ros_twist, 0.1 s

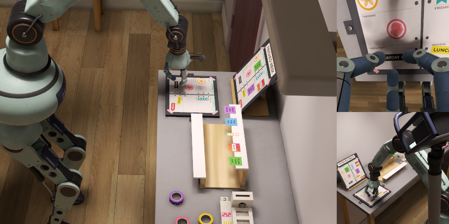R 505 55 56, 7 11 -99, -59 -80 -14, 26, tips 0 -20 146, 21 12 147, -17 9 146. Base. Camera 421 -1556 1467, 2 71 -70, 100 0 4

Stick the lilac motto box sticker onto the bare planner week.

twist: {linear: {x: 0.059, y: -0.099, z: 0.040}, angular: {x: -0.26, y: -0.49, z: 0.47}}
gripper: {position: 0.023}
thumb: {thumb_x: 0.000, thumb_y: 0.016, thumb_z: -0.010}
index: {index_x: -0.026, index_y: -0.014, index_z: -0.012}
middle: {middle_x: 0.014, middle_y: -0.008, middle_z: -0.008}
cmd_vel: {linear: {x: 0.000, y: 0.000}, angular: {z: 0.00}}
